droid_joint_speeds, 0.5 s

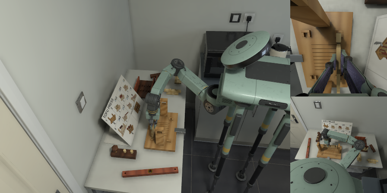R joints 35 107 -80 120 -71 89 -14, 583 190 85, 1 1 -100, 98 17 1, 9. Torso joints 609. Base. Camera 259 1048 1227, 28 -67 -69, -94 -33 -7

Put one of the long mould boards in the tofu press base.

[-0.02, 0.00, -0.02, -0.02, -0.01, 0.00, 0.00, 1.00, 0.000, 0.000, 0.000, 0.000]
